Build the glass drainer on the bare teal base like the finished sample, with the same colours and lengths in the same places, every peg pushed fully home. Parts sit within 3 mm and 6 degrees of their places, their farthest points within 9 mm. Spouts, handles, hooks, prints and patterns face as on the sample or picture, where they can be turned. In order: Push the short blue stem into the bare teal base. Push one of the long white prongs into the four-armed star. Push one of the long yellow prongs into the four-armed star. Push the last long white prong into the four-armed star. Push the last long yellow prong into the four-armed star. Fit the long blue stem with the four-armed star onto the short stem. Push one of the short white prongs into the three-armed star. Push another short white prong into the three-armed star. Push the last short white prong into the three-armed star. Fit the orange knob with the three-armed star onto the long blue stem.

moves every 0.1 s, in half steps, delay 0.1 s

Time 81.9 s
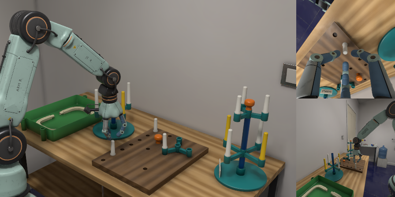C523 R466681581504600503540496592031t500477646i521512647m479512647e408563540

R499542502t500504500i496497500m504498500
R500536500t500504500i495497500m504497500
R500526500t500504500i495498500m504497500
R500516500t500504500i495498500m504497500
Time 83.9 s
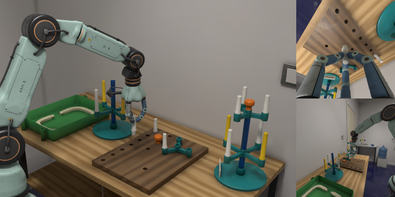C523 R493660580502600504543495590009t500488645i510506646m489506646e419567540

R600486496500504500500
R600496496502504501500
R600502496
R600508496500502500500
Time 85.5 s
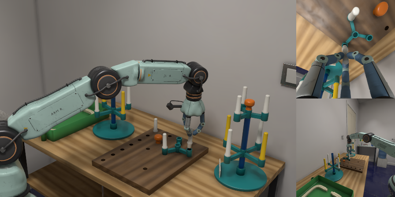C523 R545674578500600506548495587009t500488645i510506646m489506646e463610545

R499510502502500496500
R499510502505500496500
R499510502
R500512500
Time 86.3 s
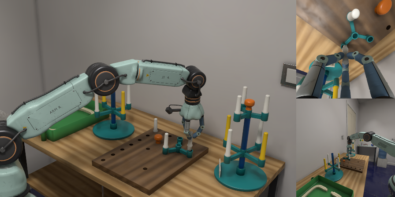C523 R545678578503600508548492587008t500488646i510506646m489506646e461607544

R502522501
R502526501
R502530501t500523485i471483476m530483475
R502534501
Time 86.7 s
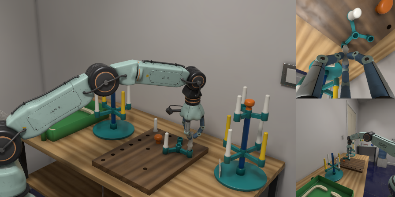C523 R545678578503600508548491587008t500488645i509506645m488506646e462607544

R500538500
R501502503499500502500
hold
hold
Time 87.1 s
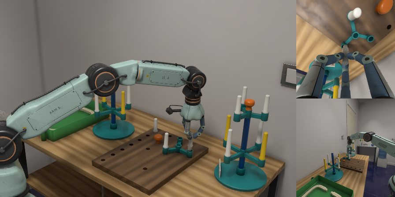C523 R546678578503600508548491587008t500488645i509506645m488506646e462608544

R498504499
hold
hold
R498496499499500502500
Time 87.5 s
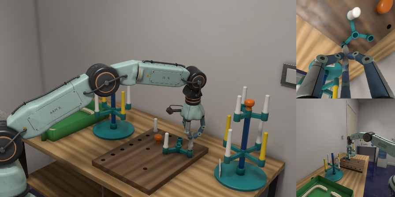C523 R545678578503600508548491587008t500488645i509506645m488506646e462608544

R498490499
R500490500
hold
hold
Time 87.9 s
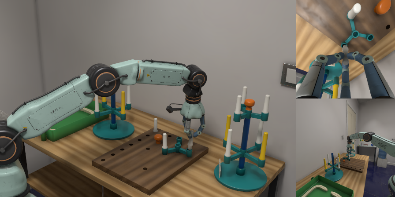C523 R545677578502600508548492587009t500488645i509506645m488506646e462608544

hold
R498500499498500499500
R496498500496500498500
R495500502496500498500
R496506503
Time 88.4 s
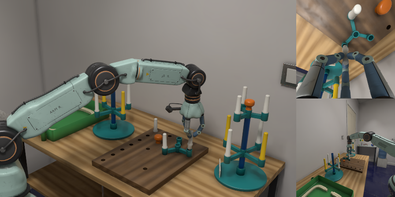C523 R544676578503600506548493587009t500488645i509506645m488506646e461606545

R500510500498500499500
R500512500
R500512500
R500510500
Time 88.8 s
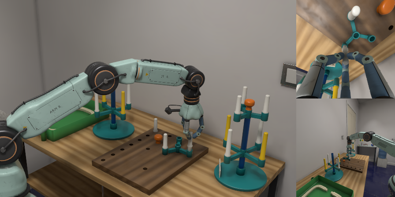C523 R544679578504600505548494588009t500488645i510506645m488506646e461606545

hold
R500500500
hold
hold
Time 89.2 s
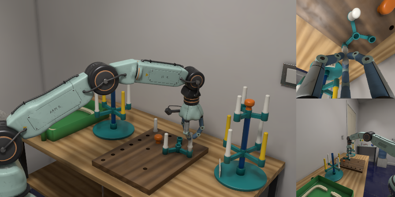C523 R545679578504600505548494588009t500488645i510506645m488506646e461606545

hold
Ri470483475m530483477
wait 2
R500504500
R500508500
R500512500
R501516498
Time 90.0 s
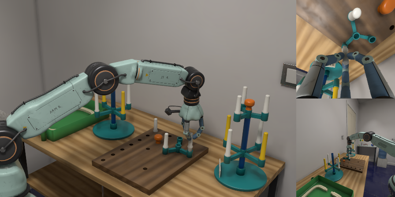C523 R545679578504600505548494587009t500488645i509507645m488506646e461607545

R501518498
R503520499
R502520501
R500520500
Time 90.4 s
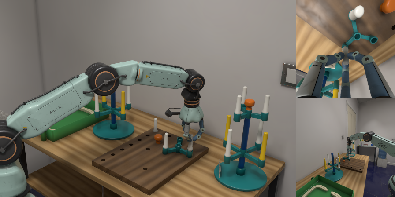C523 R545682578504600505548493587009t500488645i509507645m488506646e461608545

R500520500
R500520500
R500520500
R500524500
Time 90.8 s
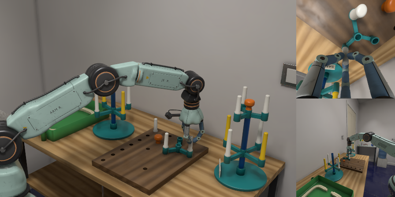C523 R545683577504600505548493587008t500488645i509507645m488507646e461608545

R500530500
R499534502i472482476m531483475
R499534502
R502502501
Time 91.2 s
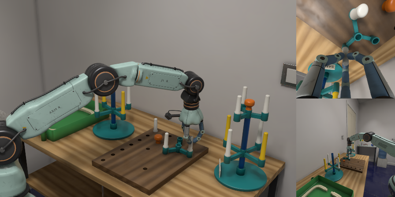C523 R545683577505600506548493587008t500489644i509507645m488507645e461608545

hold
R502506501500500500500
hold
hold
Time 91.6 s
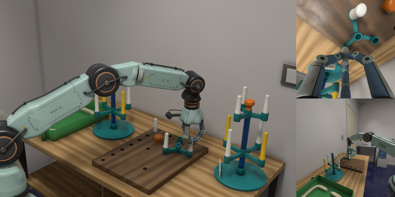C523 R545683577504600505548493587008t500488645i509506645m488507645e461608545

hold
R499504502t500513493i483490489m518490489
R500502500t500501499i498499499m502499499
R500502500t500498500i501501500m499501500
R500498500t500496500i503502500m497502500
R500484500t500492500i508504500m493504500
